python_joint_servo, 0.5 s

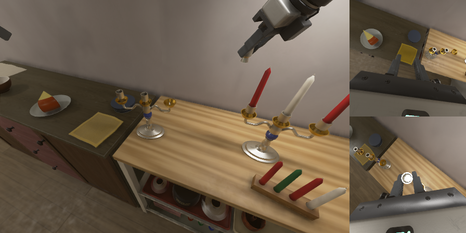R joints 126 60 -100 107 -79 73 22, 487 -224 362, 50 25 -83, 45 -89 0, 24. L joints 113 65 -78 85 -83 89 3, 518 365 406, 52 -20 -83, -35 -94 1, 36. Torso joints 379. Base. Head -5 43. Camera 123 -7 484, 73 -6 -68, -8 -100 0
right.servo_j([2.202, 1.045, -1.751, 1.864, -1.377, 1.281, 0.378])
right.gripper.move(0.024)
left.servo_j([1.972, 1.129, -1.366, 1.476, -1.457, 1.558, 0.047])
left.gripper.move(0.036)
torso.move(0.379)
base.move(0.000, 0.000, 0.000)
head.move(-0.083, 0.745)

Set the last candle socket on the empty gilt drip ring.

right.servo_j([2.091, 0.788, -1.851, 1.958, -1.609, 1.086, 0.796])
right.gripper.move(0.000)
left.servo_j([1.974, 1.126, -1.365, 1.472, -1.457, 1.561, 0.046])
torso.move(0.378)
